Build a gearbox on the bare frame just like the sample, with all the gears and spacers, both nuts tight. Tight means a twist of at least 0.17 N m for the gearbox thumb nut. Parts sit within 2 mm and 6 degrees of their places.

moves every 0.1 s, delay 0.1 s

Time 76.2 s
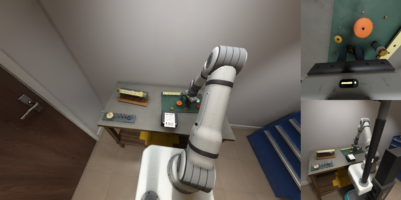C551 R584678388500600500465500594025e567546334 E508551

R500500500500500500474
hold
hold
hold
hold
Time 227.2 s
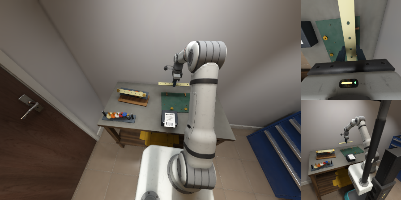C551 R550644413500600500506500600031e548541333 E508551

R449501476
R449502477
R450502477499501500500
R450502476
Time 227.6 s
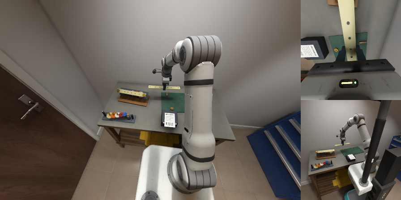C551 R528645404501600500506500600031e538536327 E508551

R449502476500501501500
R449502476500501501500
R450502477
R450502477500501500500
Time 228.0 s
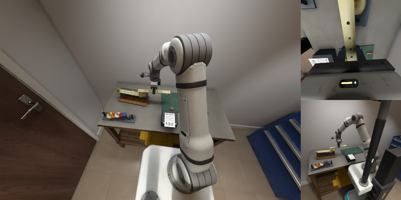C551 R507646394500600500508500600031e528533322 E508551

R450502477
R450502476
R450502476499501501500
R450502477
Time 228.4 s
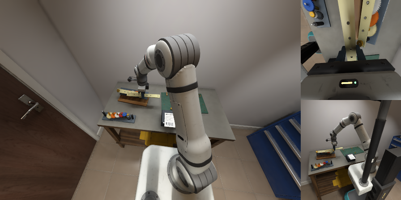C551 R486647384501600500509500600031e519532318 E508551

R449502477500501500500
R449502476
R450502476
R450503477500501501500
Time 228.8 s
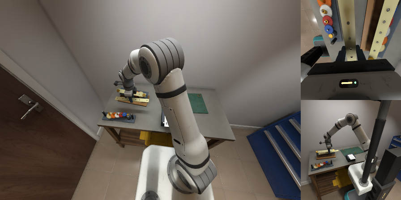C551 R464648374501600500510500599031e509534314 E508551

R451505478
R454511479
R461518481
R476522489
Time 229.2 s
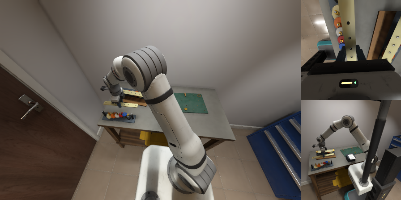C551 R444652365500600500511500599031e498537311 E508551

R491522496
R499516499
R500509500
R500504500
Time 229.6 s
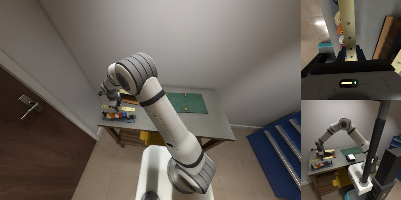C551 R440660363500600500511500599031e492542313 E508551

hold
hold
R500500500
hold
hold
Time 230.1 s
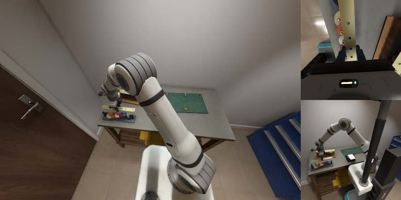C551 R440661363500600500511500599031e492543313 E508551

hold
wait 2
R499500497
R497500493
R495500489
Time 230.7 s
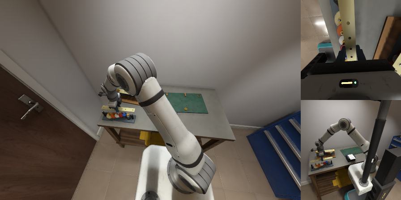C551 R440661362500600500511500599031e492543313 E508551

R494500488
R495501489
R496501492
R498501495
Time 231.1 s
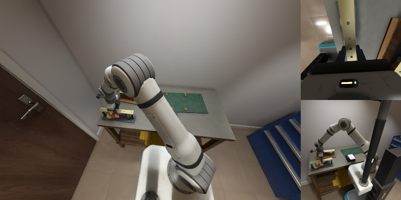C551 R438661358500600500511500599031e490542311 E508551

hold
R500501500
hold
R500502500
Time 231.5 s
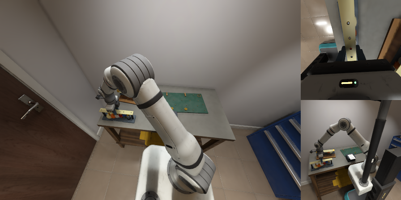C551 R437662357500600500511500599031e490542310 E508551

R500503500
R501504500
R500504500
hold
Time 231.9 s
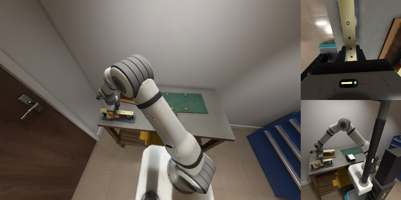C551 R437663357500600500511500599031e490543311 E508551

R500501500
hold
hold
R500504500
R500509499
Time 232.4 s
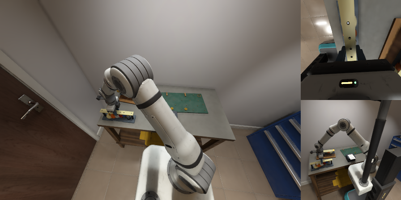C551 R437664357500600500511500599031e489543311 E508551

R500510500
R500507500
hold
hold
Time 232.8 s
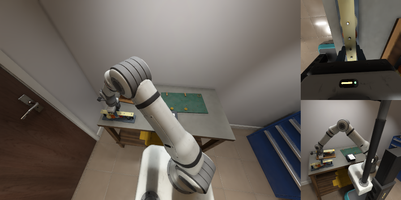C551 R437667357500600500511500599031e488545312 E508551

hold
R500501500500500500510
hold
hold
hold
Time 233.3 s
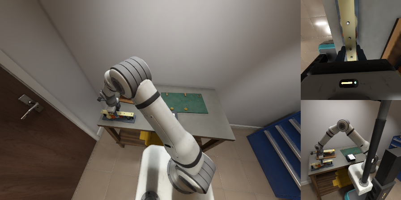C551 R437668357500600500511500599038e488545312 E508551

R500496500
R501490500
R508483501500499500500
R521476503500498500500
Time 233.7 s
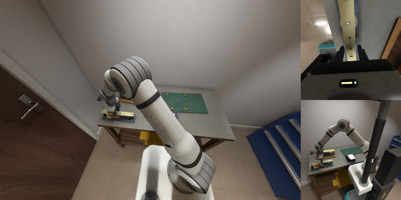C551 R437666357500600500511500599041e489544312 E508551

R536477507500496500500
R548485509500495500500
R554495510500495500500
R556500510500494499500
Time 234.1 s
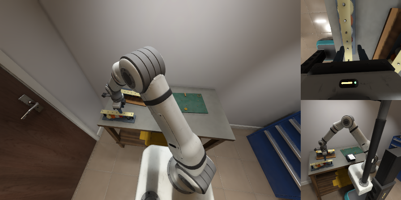C551 R451658360499600500506500600041e498536310 E508551

R556502510500493499500
R556503510500493499500
R556503511500494500500
R556503511500494500500
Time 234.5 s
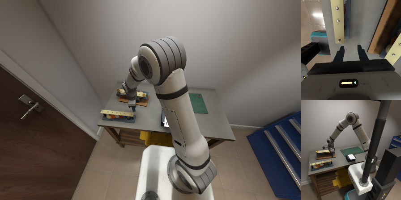C551 R474658364500600500497500600041e510532312 E508551

R556502510500493499500
R556503510500493499500
R556503510500493499500
R556503511500493500500
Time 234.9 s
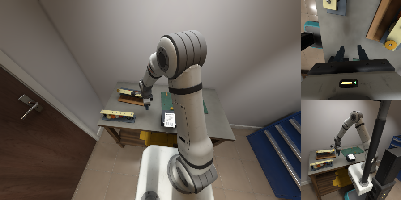C551 R498660368500600500487500599041e522529314 E508551

R556503511500493500500
R556503510500494499500
R556503510500494499500
R556503511500494499500
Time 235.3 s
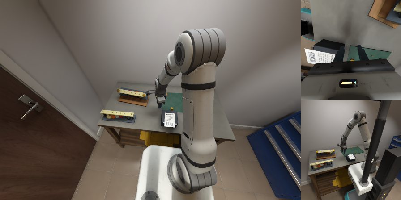C551 R522661373499600500477500597041e533529317 E508551

R554507511501494499500
R550514510501495499500
R538520507500496500500
R521524504
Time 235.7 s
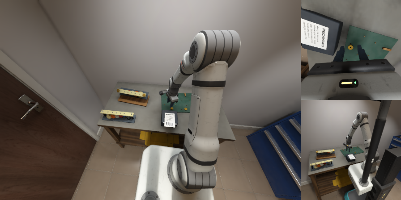C551 R544664377500600500469500595041e544531322 E508551

R507521501500499499500
R501513500
R500507500
hold
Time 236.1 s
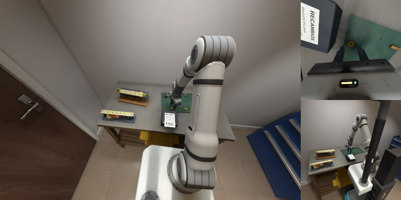C551 R550673378500600500467500594041e547536328 E508551

R499502500
hold
hold
hold
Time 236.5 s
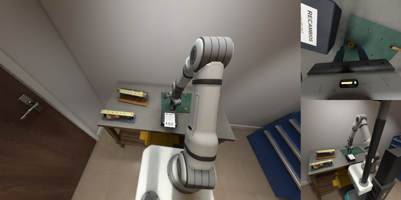C551 R550674378500600500467500594041e547537328 E508551

R499504500500498500500
R499510500500495500500
R499515500500494500500
R499517500500495500500
R499513499500497500500
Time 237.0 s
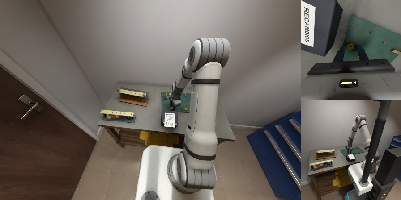C551 R549677378500600500462500592041e547539331 E508551

R500508500
hold
hold
hold
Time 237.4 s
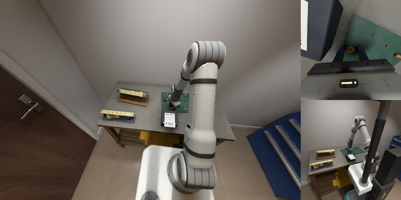C551 R549682378500600500459500591041e547541334 E508551

R500500500500500500460
R500500500500500500460
R500500500500500500460
R500500499500500500460
hold
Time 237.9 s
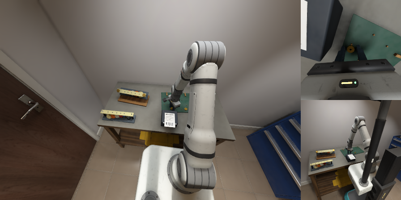C551 R549682378500600500460500591030e547541334 E508551

hold
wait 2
R500498500
R500495500
R498487500
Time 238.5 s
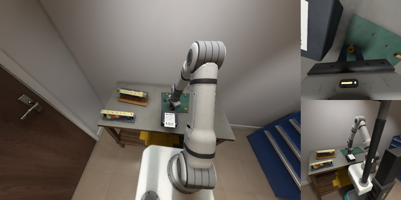C551 R549681378500600500460500591023e547541333 E508551

R496476499
R488468496500498500500
R477463492500494500500
R465465488500492500500
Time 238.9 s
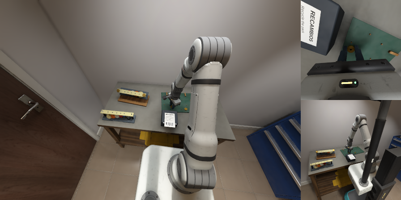C551 R547673377500600500459500591023e545536327 E508551

R457472486500491500500
R453479485500490501500
R450484484499489501500
R449488484499489501500
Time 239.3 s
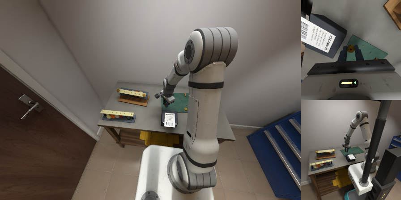C551 R530660372501600500447500585023e537528316 E508551

R448491483500489500500
R448492483500489500500
R448493483500489501500
R448494484500489501500
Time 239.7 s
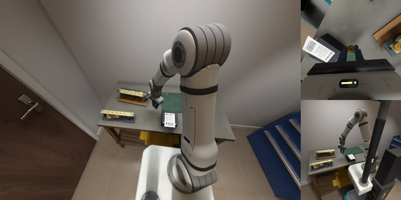C551 R509656365501600500434500575023e527525309 E508551

R448494484499489501500
R448494483499489500500
R448494483500490501500
R449497484500490501500
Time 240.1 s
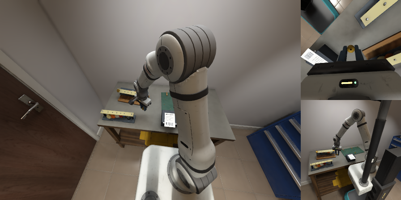C551 R487653358501600500423501564023e518525305 E508551

R451501485500491501500
R461508488500493500500
R476514492
R489514497499498501500
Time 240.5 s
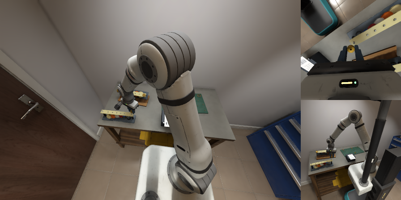C551 R467654351501600500416500554023e509527303 E508551

R496510499
R499506500
hold
R501502500
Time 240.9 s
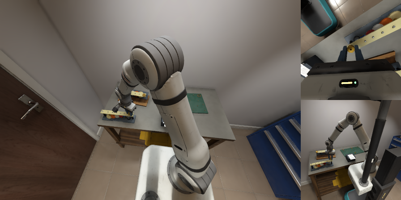C551 R464658350500600500415500552023e505530305 E508551

hold
hold
hold
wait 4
R502500503
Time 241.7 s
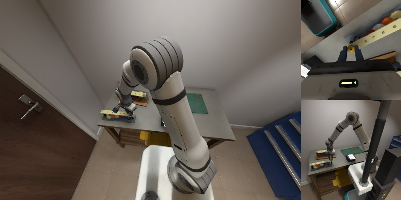C551 R464659350500600500415500552023e505530305 E508551

R503500506
R504501507
R504501507
R503501504501500500500
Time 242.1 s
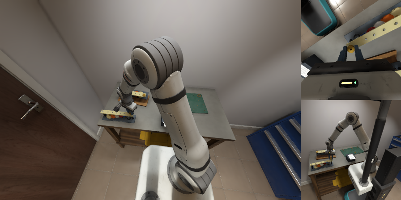C551 R466659353500600499415500552023e506531307 E508551

R501501502
hold
R499501500
R500502500
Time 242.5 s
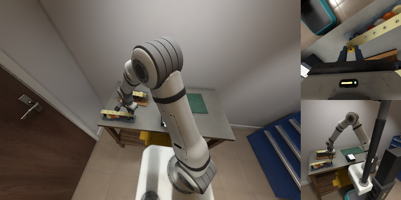C551 R466660354500600500415500552023e506531307 E508551

R500503500
R500504500
R500504500
R500503500
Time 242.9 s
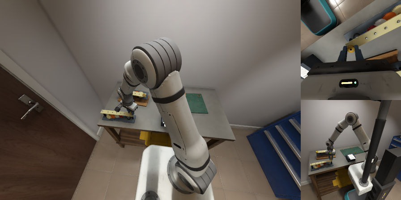C551 R466661354500600500415500552023e505532308 E508551

hold
hold
R500502500
R500505500500502500500
R500504500500510500500
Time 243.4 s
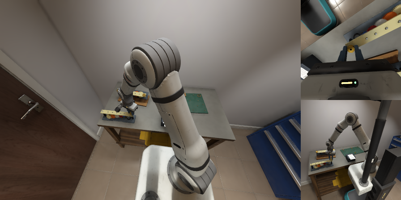C551 R466662354500600500415500552023e505532308 E508551

R500501500500521500500
R500501500500536500500
R500501500500549500500
R500501500500555500500
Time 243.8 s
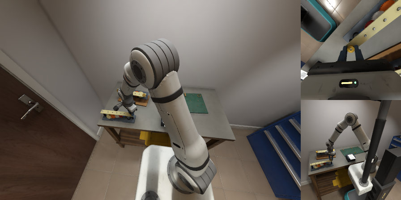C551 R466663354500600500434500575023e504533309 E508551

R500501500500556500500
R500501500500556500500
R500501500500556500500
R500501500500556500500
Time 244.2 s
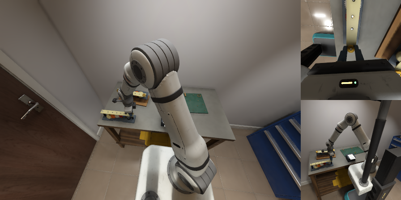C551 R466663354500600500508500600023e504533309 E508551

R500501499500556500500
R500501499500556500500
R500501499500556500500
R500501499500556500500
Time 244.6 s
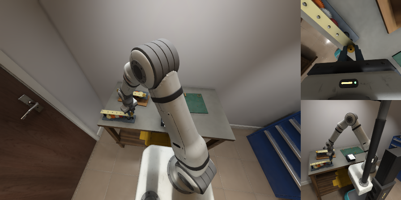C551 R466663354500600500577500563023e504533309 E508551

R500501499500556500500
R500501499500556500500
R500501499500556500500
R500501499500556500500
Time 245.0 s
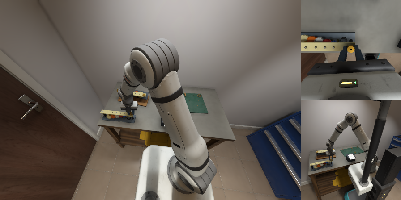C551 R466663354500600500599500488023e504533309 E508551

R500501499500556500500
R499501499500556500500
R499501499500556500500
R499501499500556500500
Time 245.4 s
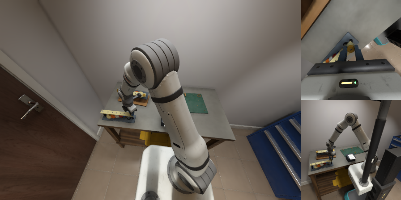C551 R466663354500600500559500420023e504533309 E508551

R499501499500554500500
R499501499500544500500
R499501500500531500500
R499501500500516500500
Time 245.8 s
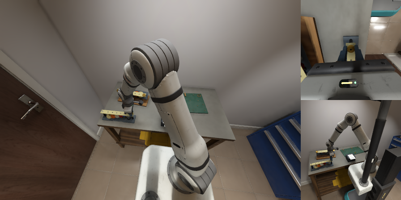C551 R466663354500600500489500401023e504533309 E508551

R499500500500506500500
hold
hold
R499501500500499500510
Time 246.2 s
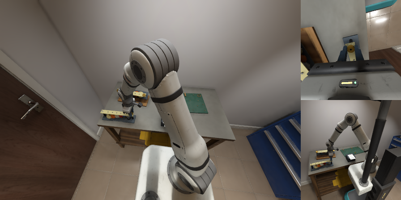C551 R466663354500600500474500403023e504533309 E508551

R499501500500499500509
hold
hold
R500499500500498501500
